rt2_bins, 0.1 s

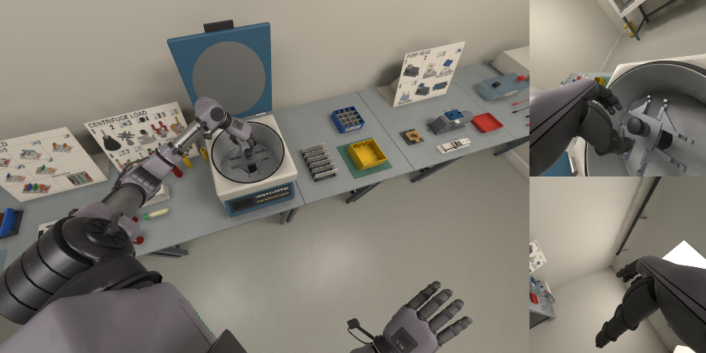R 414 -302 393, 87 -42 -24, 41 38 83, 96, tips 15 -12 123, 26 105 124, 5 106 125, -16 106 122, -40 102 103. L 498 434 251, 15 6 -99, -48 88 -2, 53, tips 15 -13 124, 24 -80 126, 5 -81 125, -11 -40 66, -27 -38 60. Base. Camera 205 42 930, 32 29 -90, 68 -73 0

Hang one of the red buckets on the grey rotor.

0 128 128 128 128 128 128 0 128 128 128 128 128 128 128 128 128 128 128 128 128 128 128 128 128 128 128 128 128 114 128 128 128 128 128 128 128 128 128 128 128 128 128 128 128 128 127 130
